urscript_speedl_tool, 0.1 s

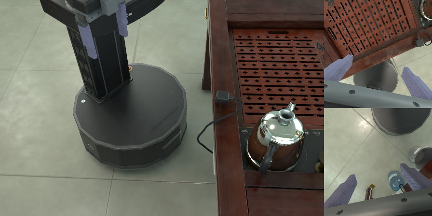R -155 518 669, 1 100 0, 65 -1 76, 98. L 241 447 843, 0 100 0, -67 0 -74, 110. Camera 1507, -3 76 65, 100 3 0

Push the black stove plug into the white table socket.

speedl(in_tool([-0.144, 0.108, 0.110, 0.01, -0.12, -0.36]), a=5) # right
rq_move(121) # right
speedl(in_tool([0.000, 0.000, 0.000, 0.00, 0.00, 0.00]), a=5) # left
rq_move(0) # left
